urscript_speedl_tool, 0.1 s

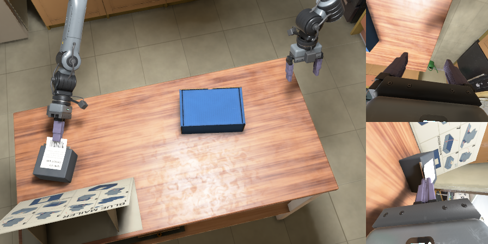R -487 1252 466, -13 37 -92, -6 -93 -37, 0. L 409 1182 681, 9 91 -41, 98 0 22, 93. Base. Camera 1343, -2 92 39, 100 2 0

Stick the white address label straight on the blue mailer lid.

speedl(in_tool([0.000, 0.120, -0.049, 0.00, 0.00, 0.00]), a=5) # right
rq_move(254) # right
speedl(in_tool([0.000, 0.000, 0.000, 0.00, 0.00, 0.00]), a=5) # left
rq_move(4) # left
set_base([0.000, 0.000, 0.00])
